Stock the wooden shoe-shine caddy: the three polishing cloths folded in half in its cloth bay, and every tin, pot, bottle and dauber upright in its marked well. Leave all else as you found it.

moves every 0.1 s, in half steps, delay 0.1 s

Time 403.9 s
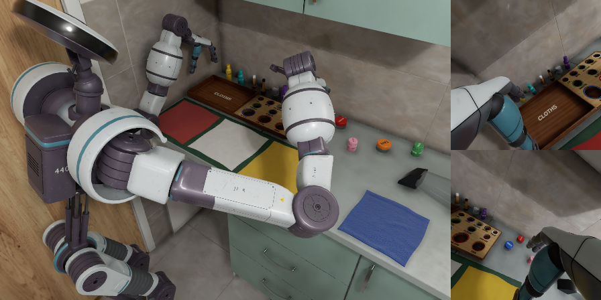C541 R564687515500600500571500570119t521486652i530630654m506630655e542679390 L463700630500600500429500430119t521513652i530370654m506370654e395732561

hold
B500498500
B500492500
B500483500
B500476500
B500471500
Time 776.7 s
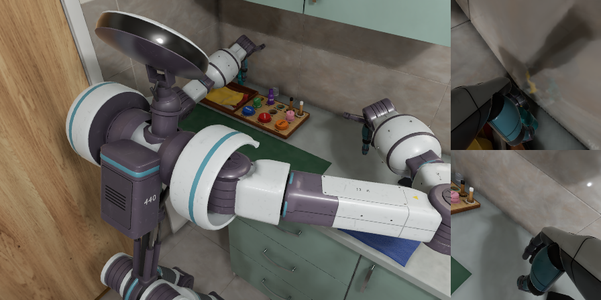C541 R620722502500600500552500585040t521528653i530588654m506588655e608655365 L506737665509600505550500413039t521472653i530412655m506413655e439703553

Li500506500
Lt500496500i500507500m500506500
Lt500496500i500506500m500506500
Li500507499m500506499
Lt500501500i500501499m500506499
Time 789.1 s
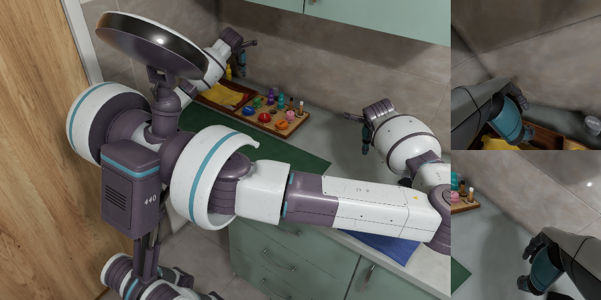C541 R620722502500600500552500585040t521528653i530588654m506588655e608656365 L509715644517598505507503400038t521471653i530413655m506413654e420716550

L466502540498472498500
L463500542498472498500
L463500546500470498500e506478511
L463502554500468498500e510474514
L462504560500468498500
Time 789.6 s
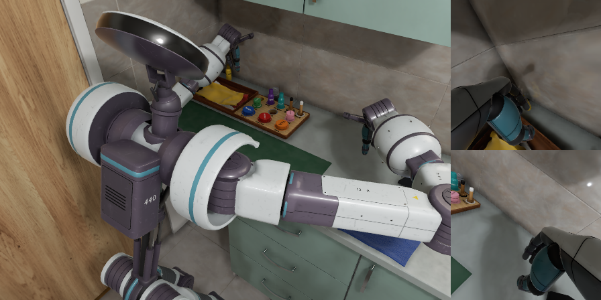C541 R620722502500600500552500585040t521528653i530588654m506588655e608655365 L498715657518598508536501407038t521471653i530413655m506413654e423711553

L466508561500472500500
L472506562500474500500
L479506557500480498500
L484510550500488498500
L491514545502492500500
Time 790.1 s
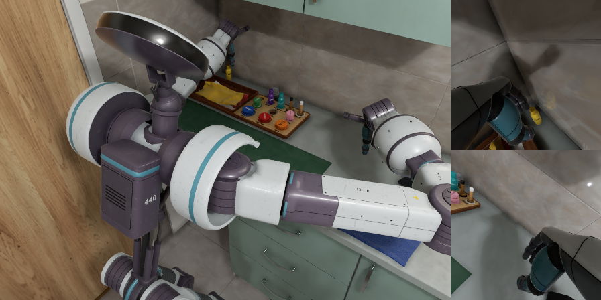C541 R620722502500600500552500585040t521528653i530588654m506588655e608655365 L491717672518598510554499416038t521471653i530413655m506413654e429703556

L496516540
L500514531502498500500
L500510522
L501508515
L500504508
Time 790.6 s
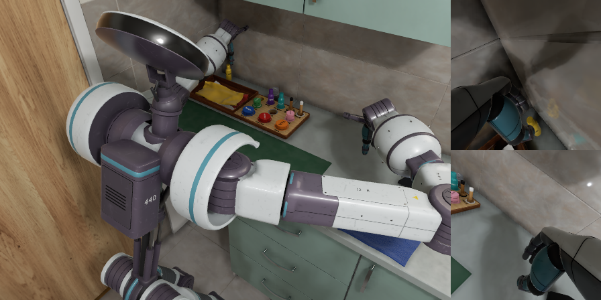C541 R620722502500600500552500585040t521528653i530588654m506588655e608655365 L491721681517598511557499418038t521471653i530413655m506413654e433696558

hold
L500500502
hold
L500500500500498500500
hold
hold
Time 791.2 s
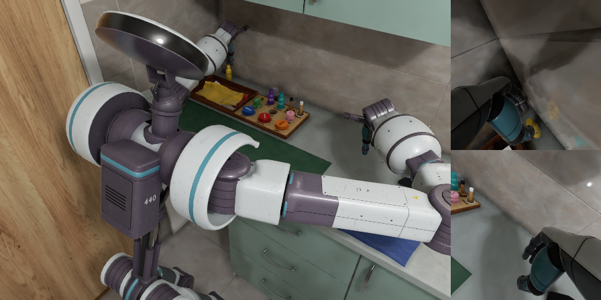C541 R620722502500600500552500585040t521528653i530588654m506588655e608655365 L490721681517598512557500418038t521471653i530413655m506413654e434695558

L502508500
L502516502
L500522502
L500524500
L500528500
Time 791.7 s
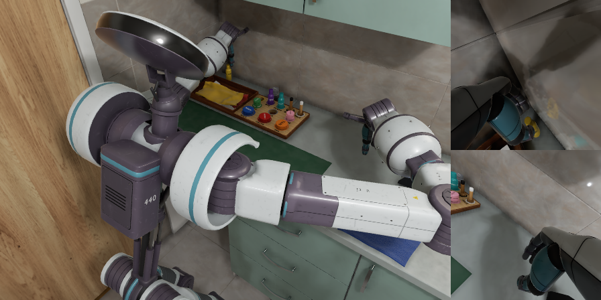C541 R620722502500600500552500585040t521528653i530588654m506588655e608655365 L491725681517598511557500418038t521471653i530413655m506413654e434697558

L500528500
L500526500
L500526500
L500528500
L500528500
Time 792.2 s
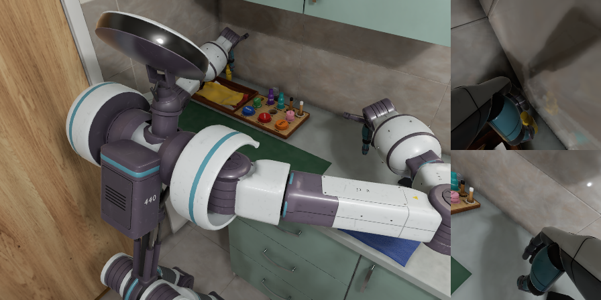C541 R620722502500600500552500585040t521528653i530588654m506588655e608655365 L491732681517598512557500418038t521471653i530413655m506413654e434699557

L500522500
L500514500
L500508500
L500504500
hold
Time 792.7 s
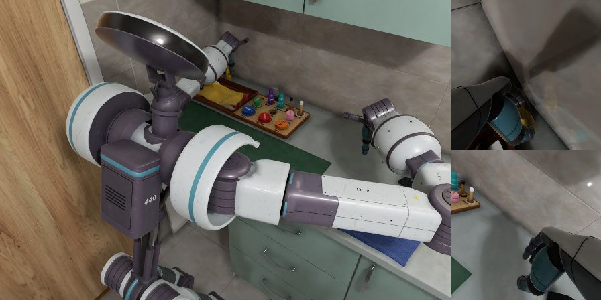C541 R620722502500600500552500585040t521528653i530588654m506588655e608655365 L491737681517598512557500418038t521471653i530413655m506413654e434700556

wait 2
Lt500496500i500504500m500503500
Lt500495500i500505500m500505500
Lt500495500i500505500
Lt500496500i500506500m500505500
Lt500496500i500506500m500505500
Lt500499500i500506500m500505500
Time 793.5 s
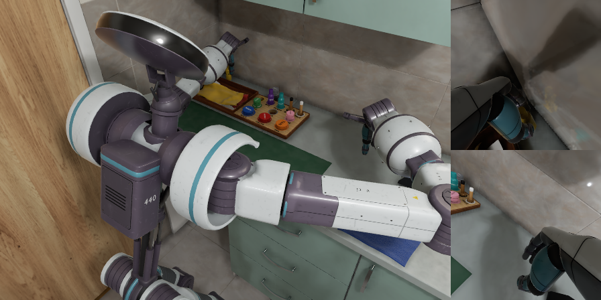C541 R620722502500600500552500585040t521528653i530588654m506588655e608655365 L491737681517598512557500418027t521466653i530420655m506419654e434700556

Lt500501500i500500499m500505500
L500502500m500505500
Lm500505500
Lt500495499i500503500m500500499
Lt500491498i500506499m500500499
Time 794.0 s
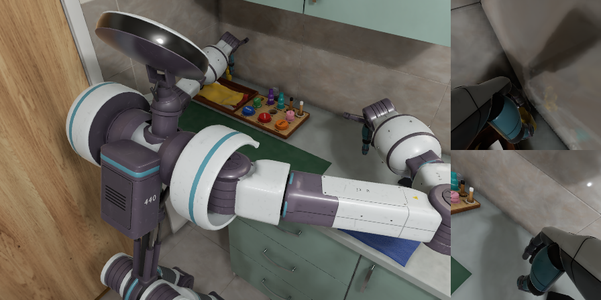C541 R620722502500600500552500585040t521528653i530588654m506588655e608655365 L491737681517598512557500418025t521468654i530420654m506425655e434700556

Lt500493498i500505499m500499499
Lm500501499
Lt501494499
hold
hold
L500488500
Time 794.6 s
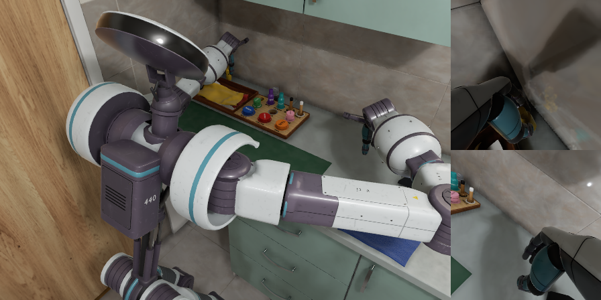C541 R620722502500600500552500585040t521528653i530588654m506588655e608655365 L491737681517598512557500418023t521466653i530422654m506424654e434700556

L500478500
L500468500
L498468498
L498464489e485498505
L496464477e477510502
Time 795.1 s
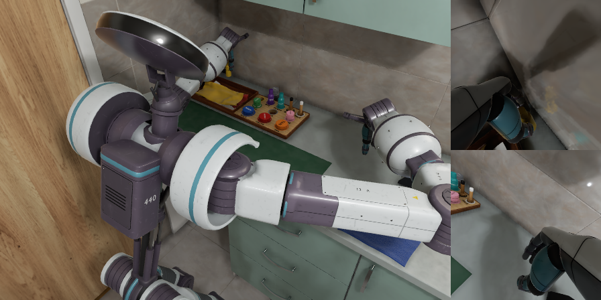C541 R620722502500600500552500585040t521528653i530588654m506588655e608655365 L490730681517598512557500418023t521466653i530422654m506424654e434699557

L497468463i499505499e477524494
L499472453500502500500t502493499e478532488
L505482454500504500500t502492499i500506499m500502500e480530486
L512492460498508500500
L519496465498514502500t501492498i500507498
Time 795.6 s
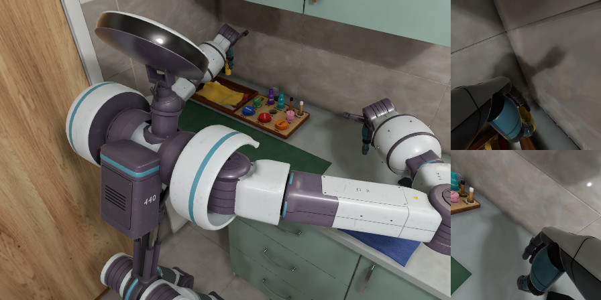C541 R620722502500600500552500585040t521528653i530588654m506588655e608655365 L490723671517598512556501417022t521465653i530421655m505424654e428705555

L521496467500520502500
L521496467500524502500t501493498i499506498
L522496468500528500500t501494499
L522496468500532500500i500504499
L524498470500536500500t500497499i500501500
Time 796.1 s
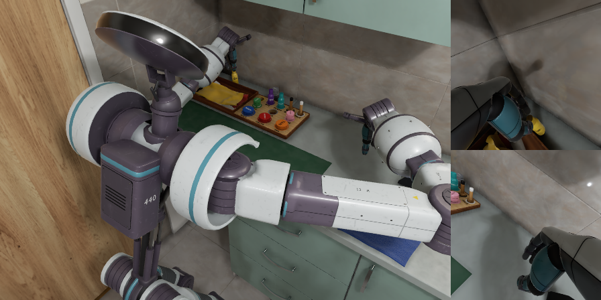C541 R620722502500600500552500585040t521528653i530588654m506588655e608655365 L497721661518598509534502406013t522460652i529427653m505425654e422712552

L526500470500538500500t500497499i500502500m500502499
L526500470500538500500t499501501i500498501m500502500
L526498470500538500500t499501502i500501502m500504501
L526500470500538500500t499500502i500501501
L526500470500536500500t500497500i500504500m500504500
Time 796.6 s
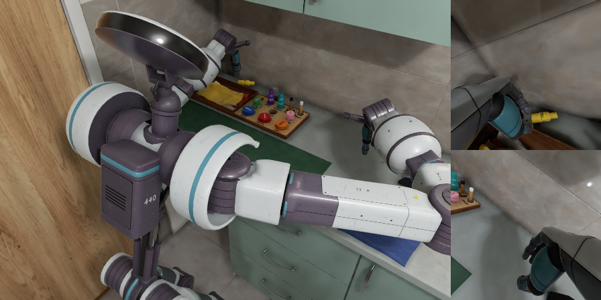C541 R620722502500600500552500585040t521528653i530588654m506588655e608655365 L503721653519598503503503400012t521459653i530427655m505428654e418715551

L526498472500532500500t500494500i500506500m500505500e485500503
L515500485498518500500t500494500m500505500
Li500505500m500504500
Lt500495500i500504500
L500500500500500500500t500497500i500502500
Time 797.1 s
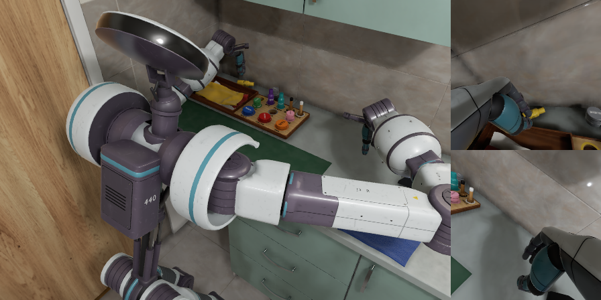C541 R620722502500600500552500585040t521528653i530588654m506588655e608656365 L507721648519598500485503401000t521452653i530434655m505435654e415716551

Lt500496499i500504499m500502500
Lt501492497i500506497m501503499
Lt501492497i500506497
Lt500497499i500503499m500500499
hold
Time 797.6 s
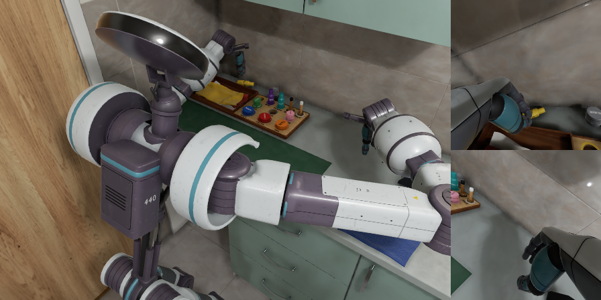C541 R620722502500600500552500585040t521528653i530588654m506588655e608656365 L507721648519598500485503401000t521450653i530435655m506437653e415716551

Lt500503501i500496501m500501499
Lt500520504i500483504m501510486
Lt499533504i498456503m502516464
Lt500551500i493446499m503510452
Lt502541497i494460496m501498457
Lt501532495i494475494
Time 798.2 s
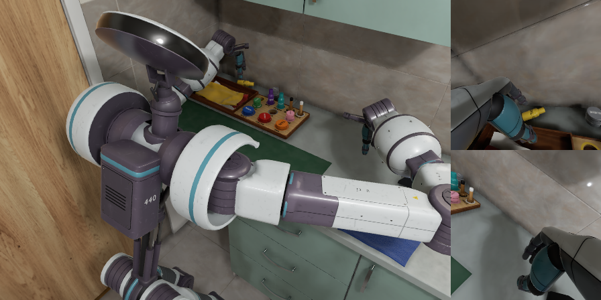C541 R620722502500600500552500585040t521528653i530588654m506588655e608656365 L507721648519598500485503401061t521497656i525382656m509450604e415716551

Lt500517496
Lm500499497
Lt500503499
hold
hold
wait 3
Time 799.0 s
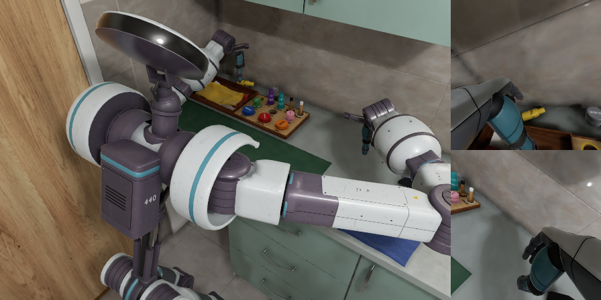C541 R620722502500600500552500585040t521528653i530588654m506588655e608656365 L507721648519598500485503401085t521514652i522372653m508446593e415716551

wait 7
L500500500502504502500t500499501i499500500
L502500498501508504500t500498501
L502500498501512506500t500499501i500499500
L502498500502514509500
L504498501502516511500
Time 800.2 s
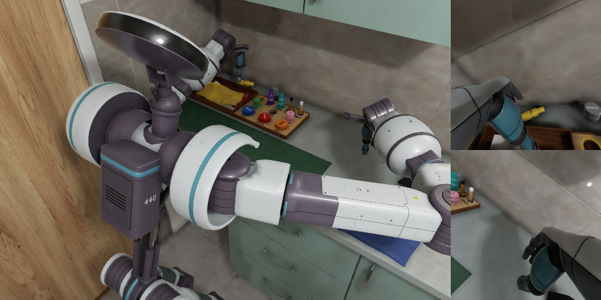C541 R620722502500600500552500585040t521528653i530588654m506588655e608656365 L508721648515599500478503403083t521512652i522372653m508446593e415715551

L504500499502520511500t500500501i499500500
L504500499504522511500i499500500
L504498499504524513500t500498501
L504498499504526513500
L504500499506528511500t500501500i500501500
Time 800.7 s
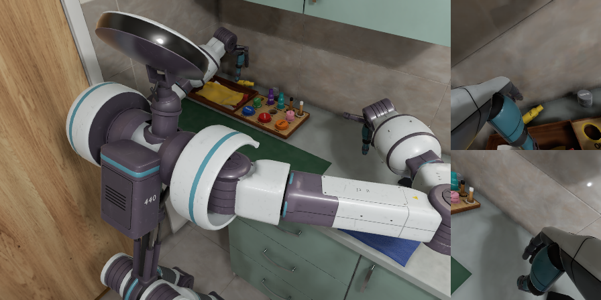C541 R620722502500600500552500585040t521528653i530588654m506588655e608655365 L508720648502600502456503410082t521511653i521373654m508446593e414710554

L504500499506528511500t500499500
L502498498504526511500t500499500
L502498500504526509500
L502500500505528507500t500499501i501501501
L502502500505528507500
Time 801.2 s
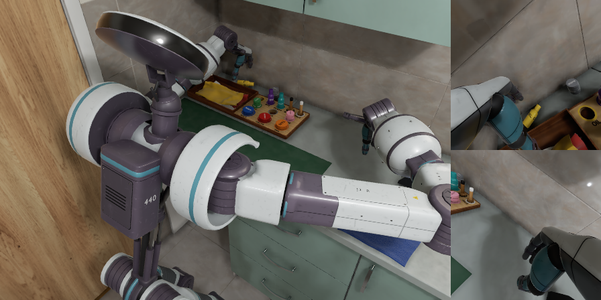C541 R620722502500600500552500585040t521528653i530588654m506588655e608656365 L509720648494599508434502425080t522510653i521374654m508446593e413707556

L502502500503526507500t500498501i500502501
L502500500503526507500
L504498501503528505500
L502500500503528505500t500499500i500503501m500500499
L500502502504528503500t500496501i500507502m500500497
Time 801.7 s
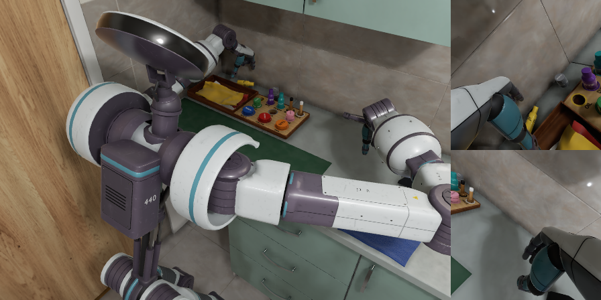C541 R620722502500600500552500585040t521528653i530588654m506588655e608656365 L509720648491599513419500442077t522508653i521376654m508446593e412705557

L499502504504528503500t500499500i500501500m500499500
L501502504504528503500i500501500m500499500
L503502505504528503500t500504499i500496499m500500502
L501504504504530501500t500501499i500498499m500500501
L501504506506530501500t500497501i500503501m500500499
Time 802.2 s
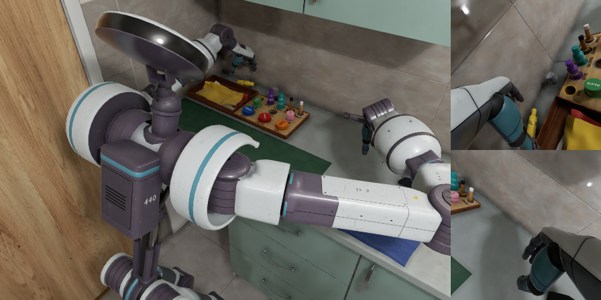C541 R620722502500600500552500585040t521528653i530588654m506588655e608656365 L510721650492598520406499466076t522508653i521378655m508445593e411702559

L500506508506528501500t500499500i500501500m500500499
L502504509506528499500m500501500
L502506511504528499500t500497500i500503500m500500499
L502508513504530501500t500501500i500495499m500500501
L502510513506530501500t499500500i500495499
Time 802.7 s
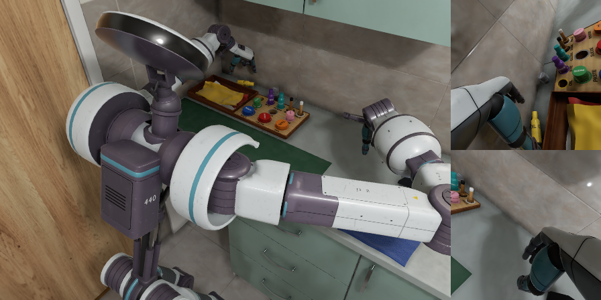C541 R620722502500600500552500585040t521528653i530588654m506588655e608656365 L510723653499596527400500495070t522505654i522385657m508446592e413699560

L504510513506528499500t500498500i500496499m500501500
L503514517504526499500t500501500i500496499m500500501
L502520521504524499500t500499499i500500499m500499500
L506524522504522499500t500499500i500501500m500500499
L506526522504520499500t500494501i500505501m500500496
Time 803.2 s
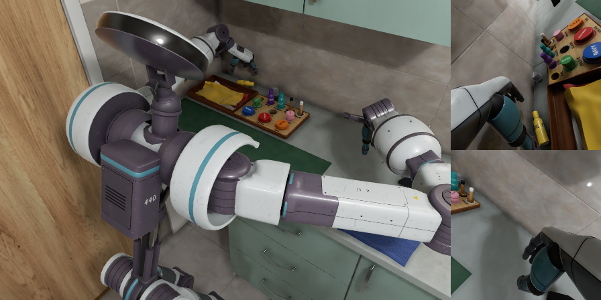C541 R620722502500600500552500585040t521528653i530588654m506588655e608655365 L511727657506595531402500518073t522505654i522380655m508445593e417696561

L506524522504518501500t500501500i500500499m500501500
L503518517504512501500t500501500i500499500m500500501
L504512509502508500500t500498500i500501500m500500501
L501508506502504500500t500500499i500499499m500500501
L501502504t500501500i500502500
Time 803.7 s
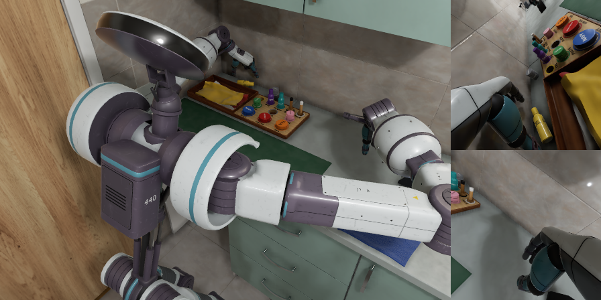C541 R620723502500600500552500585040t521528653i530588654m506588655e608656365 L513732661510594532405500530068t522502654i522382656m508446592e424691562

L500504502500502500500t500497500i500504500m500500497
Lt500501500i500499500m500499500
hold
Lm500500502
Lt500501499
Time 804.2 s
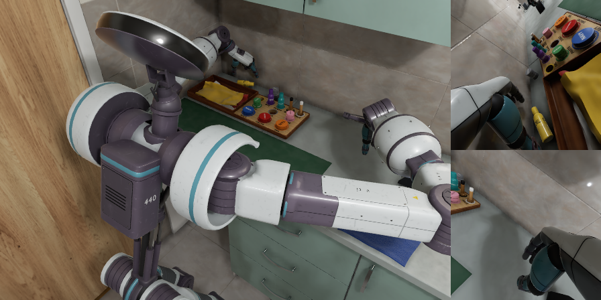C541 R620722502500600500552500585040t521528653i530588654m506588655e608656365 L513732662511594532405500531070t521504654i522381655m508445592e425690562

hold
hold
L500506502t500498500i500502500
L499512504500498500500t500499500i500501500
L499518504
L499520504500498500500
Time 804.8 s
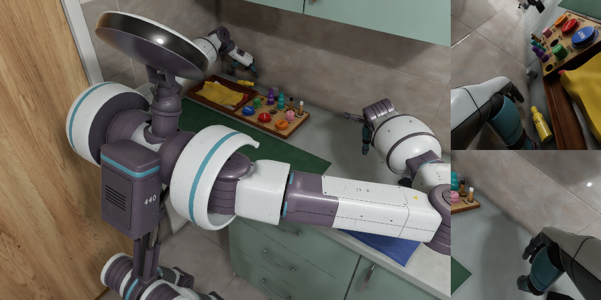C541 R620722502500600500552500585040t521528653i530588654m506588655e608656365 L513733662511594532405500531068t522503653i522382655m508446593e426690562

L499522504500498500500
L502522502
L500524500
L500524500
L500522500
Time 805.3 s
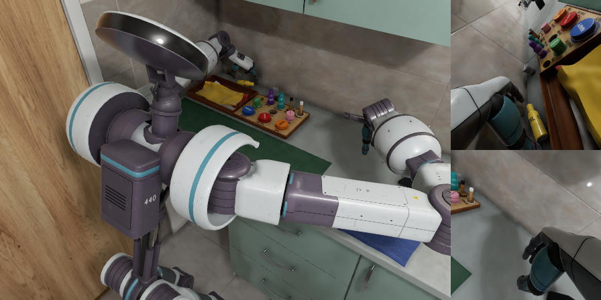C541 R620722502500600500552500585040t521528653i530588654m506588655e608656365 L513739663510594532405500530068t522502653i522382655m508446593e427692561

L500520500
L500516500
L500512500
L500506500
L500504500
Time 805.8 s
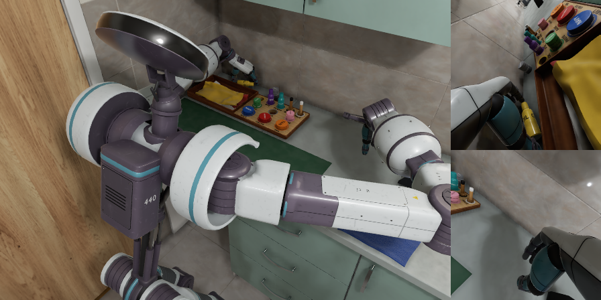C541 R620722502500600500552500585040t521528653i530588654m506588655e608656365 L513744663510594532405500530068t522502653i522382655m508446593e428693561

L500502500
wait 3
Lt500496500i500502500
Lt500494500i500504500
hold
Lt500495500i500503500
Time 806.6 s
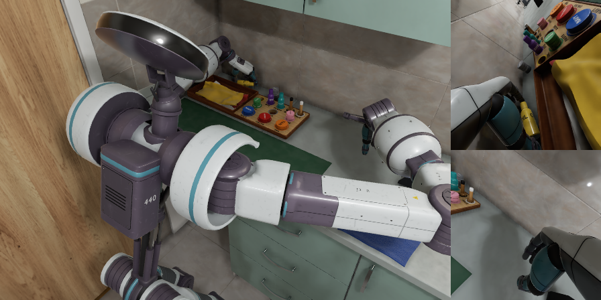C541 R620722502500600500552500585040t521528653i530588654m506588655e608656365 L513745663510594533405500530064t522499653i522384655m508446593e428693561

Lt500495500i500503500
Lt500495500i500503500
Lt500498500i499500500
Lt500495500i500504500m500500499
Lt500491501i501509501m500501496
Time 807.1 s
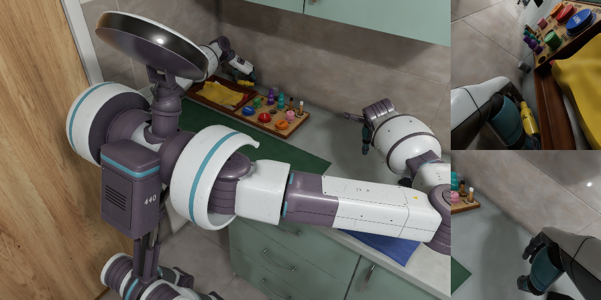C541 R620722502500600500552500585040t521528653i530588654m506588655e608656365 L513745663510594533405500530058t522494653i521386655m508446593e428693561

Lt500490501i501511501
Lt500488500i501512500m500500496
Lm500500496
Lm500500496
Li500511501m500500496
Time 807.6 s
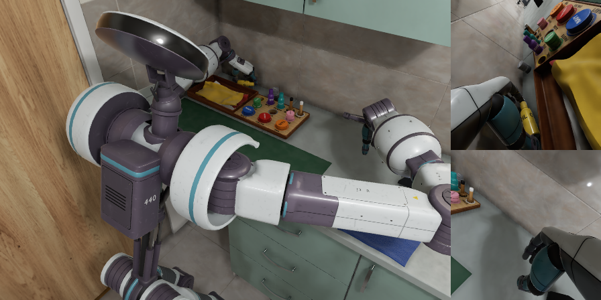C541 R620722502500600500552500585040t521528653i530588654m506588655e608656365 L513745663510594533405500530056t522493653i522388655m508446587e428693561

hold
Lm500500496
hold
L500498500t500489500m500500497
L500496500m500499498
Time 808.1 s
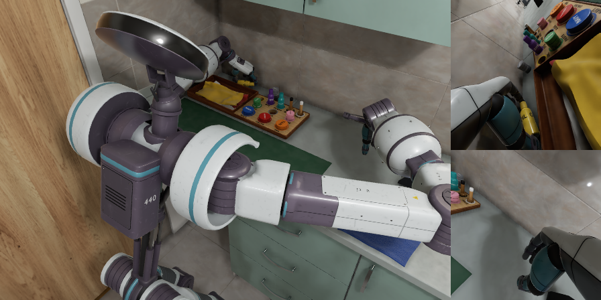C541 R620722502500600500552500585040t521528653i530588654m506588655e608656365 L513745663510594533405500530056t522493653i521388655m508446582e428693561

L500492500
L498490500m500498498
L498488500
L498490498
L498492498
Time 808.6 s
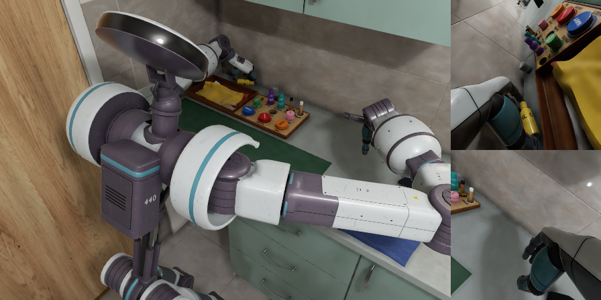C541 R620722502500600500552500585040t521528653i530588654m506588655e608656365 L513743663510594533405500530057t521493653i521388655m508444579e427693561

hold
hold
L500500500
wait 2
L500490500
L500480498
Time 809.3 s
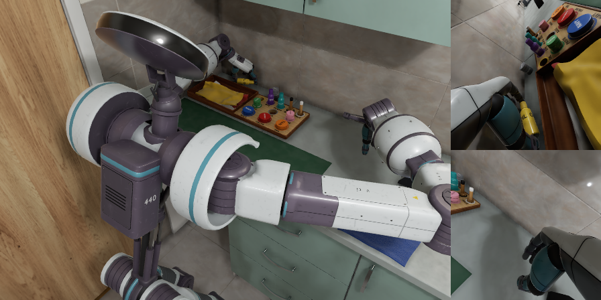C541 R620722502500600500552500585040t521528653i530588654m506588655e608656365 L513742662510594533405500530057t521493653i521388655m508444578e427693561

L500472498
L499470496
L502466492
L502464488
L508462481e483498503
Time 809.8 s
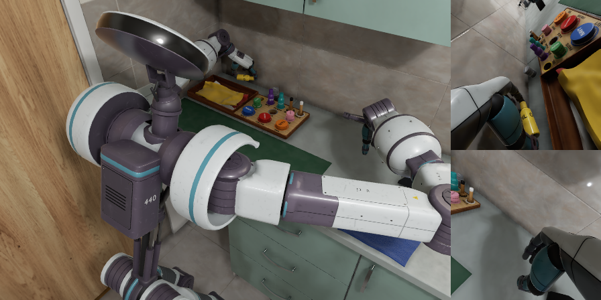C541 R620722502500600500552500585040t521528653i530588654m506588655e608656365 L513735661510594533404500530057t521493653i521388655m508444578e425693562

L514460472498500502500e483500503
L518460461496500501500e486506499
L522464451496500501500
L522468449496500501500
L522480447494502501500
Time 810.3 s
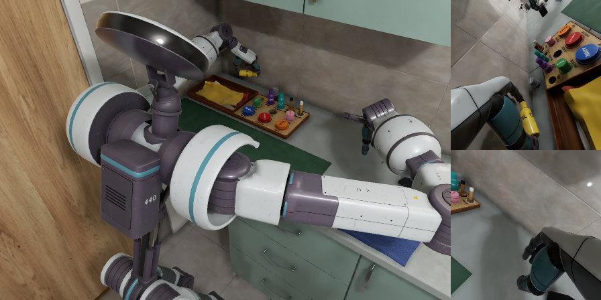C541 R620722502500600500552500585040t521528653i530588654m506588655e608656365 L517724653509595531404500529057t521493653i521388655m508444578e420694562

L520486447
L519488445496502501500
L517490442496502501500
L517488442496504501500
L516494440496504501500
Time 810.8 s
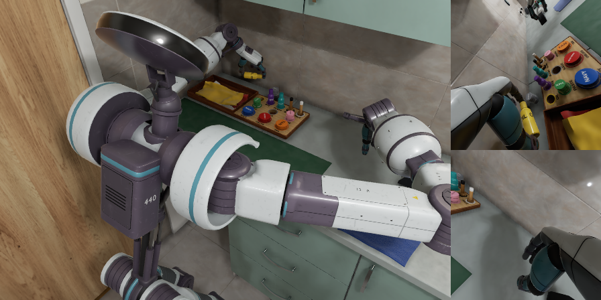C541 R620722502500600500552500585040t521528653i530588654m506588655e608656365 L522720638509596528405500530057t521493653i521388655m508444578e418699560

L516494438494504501500
L516496438494506501500
L514496438496506501500
L512496437496504501500
L512498439496504501500
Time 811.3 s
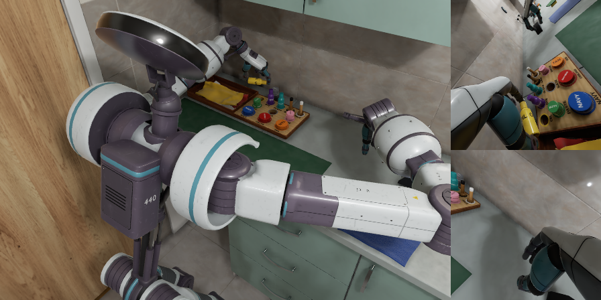C541 R620722502500600500552500585040t521528653i530588654m506588655e608656365 L526718621509597525406500535057t521493653i521388655m508444578e415705557

L510500439496506501500
L510502439496506501500
L507506440496504501500
L507508440496504501500
L505510440496506501500
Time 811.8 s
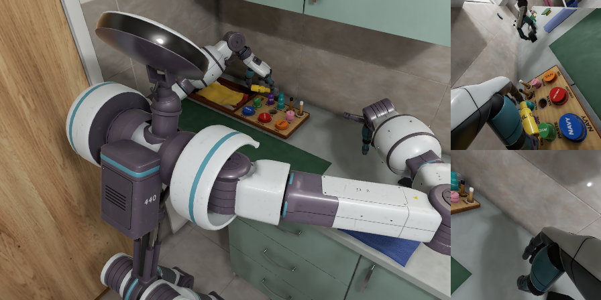C541 R620722502500600500552500585040t521528653i530588654m506588655e608656365 L529719604509597521408500538057t521493653i521388655m508444578e413710554

L504512438494506501500
L504512438496506501500
L504514438496506501500
L503514440495506503500
L501516439495506503500
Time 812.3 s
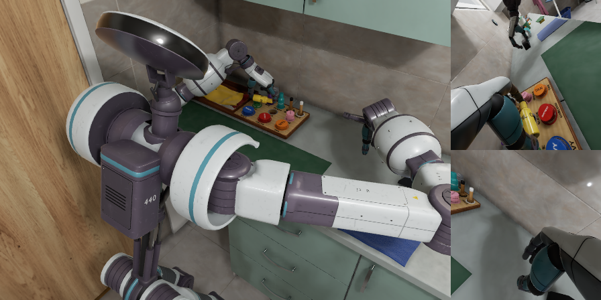C541 R620722502500600500552500585040t521528653i530588654m506588655e608656365 L530722587509598518410500543057t521493653i521388655m508444578e411716551

L500518439496506501500
L499518441496506501500
L497518442496506501500
L497518442496506501500
L495520440498506502500
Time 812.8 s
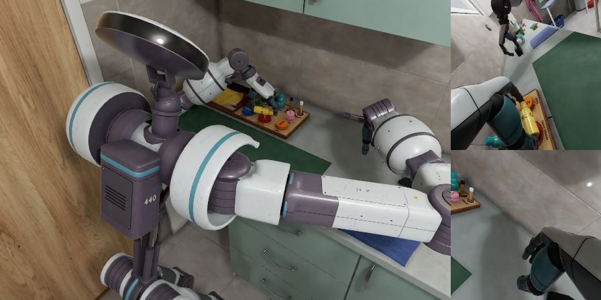C541 R620722502500600500552500585040t521528653i530588654m506588655e608656365 L530726570508599515412500548057t521493653i521388655m508444578e409721547

L496520436498506502500
L494524436496506501500
L492526437495506503500
L492526446496506501500
L492528456498504502500
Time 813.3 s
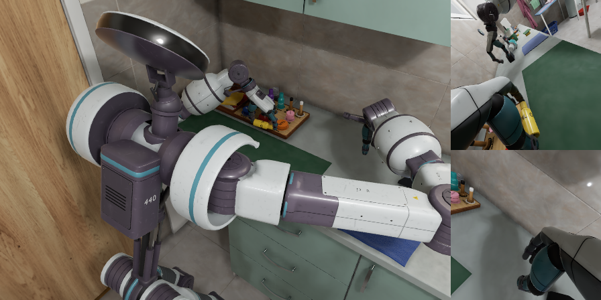C541 R620722502500600500552500585040t521528653i530588654m506588655e608656365 L528732553507599512415500553057t521493653i521388655m508444578e406727542

L492528468498504502500
L492528476
L495526485
L496526491
L496522497
